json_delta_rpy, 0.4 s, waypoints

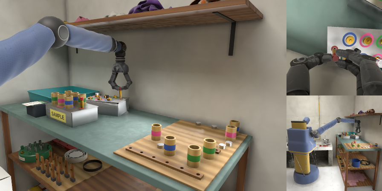R 675 -1044 154, 0 0 -100, 76 65 0, 6, tips 0 -16 158, 15 12 160, -15 13 160. Base. Camera -522 -526 372, 85 -49 -19, -50 -87 2

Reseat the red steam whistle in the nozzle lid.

{"arm": {"position": {"x": -14.0, "y": -11.3, "z": -0.2}, "grip": 0.00, "thumb": {"thumb_x": 0.0, "thumb_y": 7.1, "thumb_z": -3.2}, "index": {"index_x": 0.0, "index_y": -7.9, "index_z": -4.2}, "middle": {"middle_x": 0.0, "middle_y": -9.0, "middle_z": -5.1}}}
